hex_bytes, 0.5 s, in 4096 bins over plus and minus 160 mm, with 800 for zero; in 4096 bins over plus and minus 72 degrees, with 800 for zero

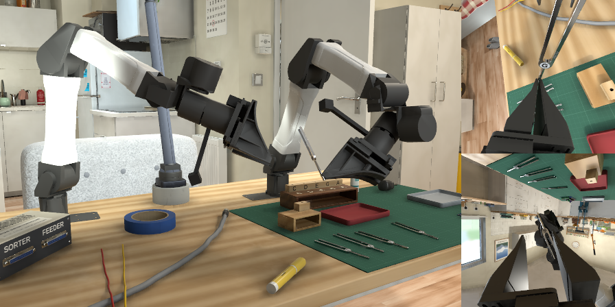R 66 139 874, 92 38 -8, -2 26 97, 42. L 188 166 871, -63 63 -45, -11 51 85, 3. Camera 1083, 0 14 99, 100 1 0

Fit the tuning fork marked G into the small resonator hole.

7DE8408DB7BE77867670A90385288280B867771FFF
